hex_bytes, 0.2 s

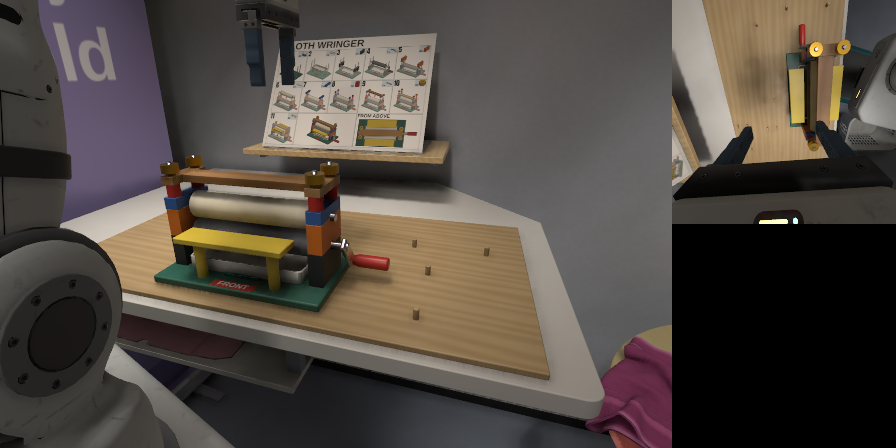R -96 3 635, -1 100 -1, -32 -1 -95, 90. Camera 299, -1 36 93, 100 2 0

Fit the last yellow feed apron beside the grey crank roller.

done
